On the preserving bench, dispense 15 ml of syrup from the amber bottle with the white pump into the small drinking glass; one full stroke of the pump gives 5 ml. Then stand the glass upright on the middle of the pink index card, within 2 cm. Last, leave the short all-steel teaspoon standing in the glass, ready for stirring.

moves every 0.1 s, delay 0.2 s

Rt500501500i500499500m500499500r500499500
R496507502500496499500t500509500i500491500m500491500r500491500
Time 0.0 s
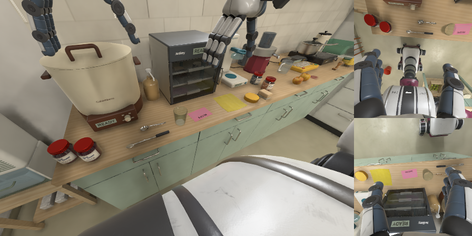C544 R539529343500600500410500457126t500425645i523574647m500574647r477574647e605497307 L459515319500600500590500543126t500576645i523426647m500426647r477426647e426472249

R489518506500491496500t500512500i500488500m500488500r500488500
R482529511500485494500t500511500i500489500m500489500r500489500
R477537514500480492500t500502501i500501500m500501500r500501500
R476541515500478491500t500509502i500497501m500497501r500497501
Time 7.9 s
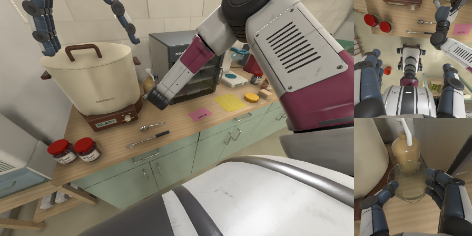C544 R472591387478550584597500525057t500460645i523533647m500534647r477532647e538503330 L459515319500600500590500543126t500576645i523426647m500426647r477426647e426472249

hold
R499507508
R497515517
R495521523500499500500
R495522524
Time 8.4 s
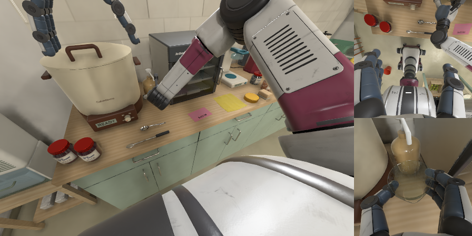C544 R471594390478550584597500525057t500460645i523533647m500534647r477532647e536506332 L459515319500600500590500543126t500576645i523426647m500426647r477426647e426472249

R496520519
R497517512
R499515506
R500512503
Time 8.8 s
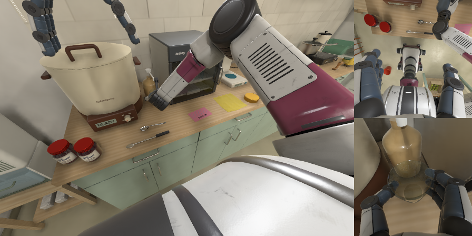C544 R469603399478550584597500526057t500460645i523533647m500534647r477532647e534515334 L459515319500600500590500543126t500576645i523426647m500426647r477426647e426472249

R500507501
hold
hold
R500501499t500517497i500490498m500490498r500491498
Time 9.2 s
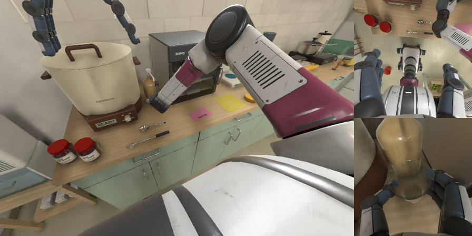C544 R469606400478550584597500526057t500460645i523533647m500534647r477532647e533518335 L459515319500600500590500543126t500576645i523426647m500426647r477426647e426472249

Rt500506500i500497500m500497500r500497500
Rt500499500i500501500m500501500r500501500
Rt500498500i500502500m500502500r500502500
Rt500497500i500503500m500503500r500503500
Rt500496500i500504500m500504500r500504500
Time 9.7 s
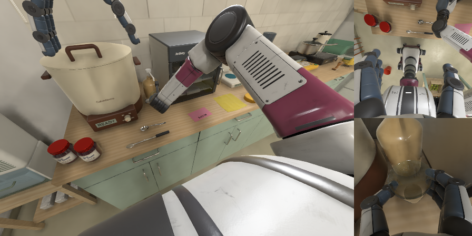C544 R469607399478550584597500526060t500458645i523534647m500535647r477533647e533518335 L459515319500600500590500543126t500576645i523426647m500426647r477426647e426472249

Rt500491500i500511500m500510500r500512500
Rt500493500
Rt500498500
hold
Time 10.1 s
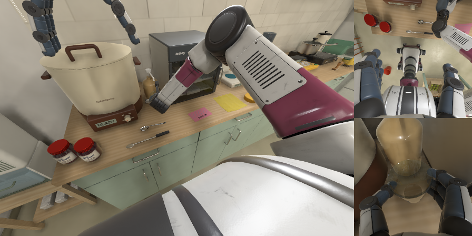C544 R469607399478550584597500526075t500451645i523543647m500543647r477543647e533518335 L459515319500600500590500543126t500576645i523426647m500426647r477426647e426472249

hold
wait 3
R500499498
R502498490
R504496481
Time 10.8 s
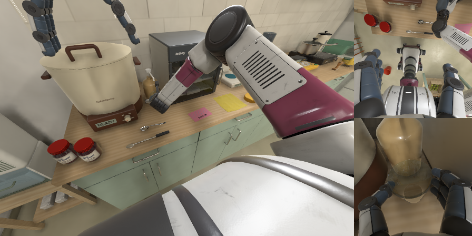C544 R469607399478550584597500526077t500452645i523546647m500546647r477546647e533518335 L459515319500600500590500543126t500576645i523426647m500426647r477426647e426472249

R506494475
R508494472
R507496476
R505497483
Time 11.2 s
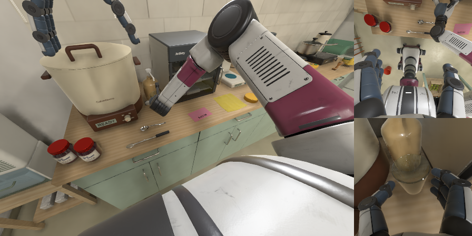C544 R472604389477550584597500526077t500452645i523546647m500546647r477546647e535514334 L459515319500600500590500543126t500576645i523426647m500426647r477426647e426472249

R502499491
hold
R500500500
hold
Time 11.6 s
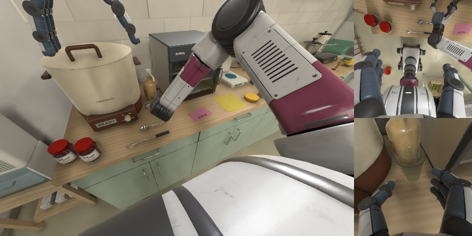C544 R473604384478550584597500526077t500452645i523546647m500546647r477546647e536512334 L459515319500600500590500543126t500576645i523426647m500426647r477426647e426472249

R500498501t500505500i500496500m500496500r500496500
R499488506504498498500t500512500i500489500m500488500r500488500
R497477512510496496500t500512500i500489500
R495466517514494494500t500512500i500488500m500488500r500488500
R494459520517493493500t500511500i500488500m500488500r500488500
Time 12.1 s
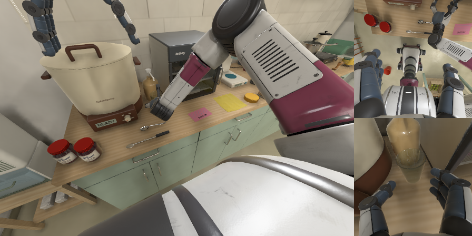C544 R473600386477547585596497528065t500458645i523540647m500540647r477540647e535510333 L459515319500600500590500543126t500576645i523426647m500426647r477426647e426472249

R494456522518492493500t500512500i500488500m500488500r500488500
R492456524517491493500t500512500i500487500m500487500r500487500
R488459526514488493500t500511500i500494500m500494500r500494500
R483463529511485493500t500505500i500494500m500495500r500494500
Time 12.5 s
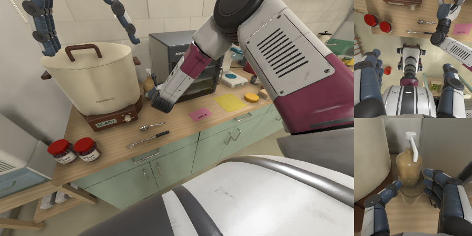C544 R470582395471527592591479535039t500470645i523527647m500526647r477526647e535503329 L459515319500600500590500543126t500576645i523426647m500426647r477426647e426472249

R478468531507481494500t500501500i500498500m500499500r500499500
R475473531503479494500t500504499i500495499m500496499r500496499
R479482525501485495500t500502500i500499500m500498500r500499500
R486489518500492497500t500505499i500497499m500497499r500497499
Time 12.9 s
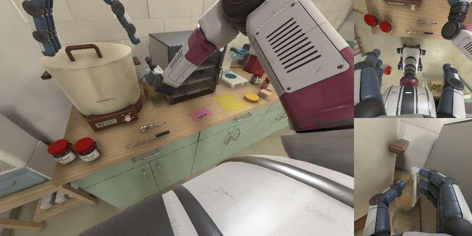C544 R461566408451518585578465552026t500477645i523520647m500521647r477520647e539501329 L459515319500600500590500543126t500576645i523426647m500426647r477426647e426472249

R492495509t500501500i500501500m500500501r500500501
Rm500501500r500501500
R500500500i500501500m500501500r500501500
hold
